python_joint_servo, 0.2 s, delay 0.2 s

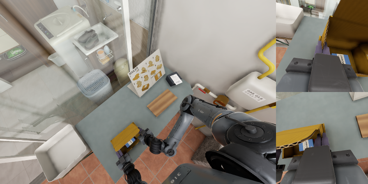R joints 32 28 -127 98 73 -60 53, 295 -113 1028, 70 5 -71, 6 -100 -1, 6. L joints -11 11 -74 66 73 -3 36, 285 96 996, 94 6 -35, 7 -100 0, 6. Torso joints 781. Base. Camera 210 -38 1894, 36 -27 -89, -61 -79 0
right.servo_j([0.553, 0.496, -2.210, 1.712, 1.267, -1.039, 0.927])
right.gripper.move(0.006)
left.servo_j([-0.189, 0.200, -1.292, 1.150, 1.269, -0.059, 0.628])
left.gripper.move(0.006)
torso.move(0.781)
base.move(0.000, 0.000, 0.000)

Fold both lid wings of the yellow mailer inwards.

right.servo_j([0.395, 0.429, -2.181, 1.503, 1.447, -0.831, 0.792])
right.gripper.move(0.000)
left.servo_j([-0.204, 0.025, -1.160, 0.770, 1.312, 0.268, 0.779])
left.gripper.move(0.000)
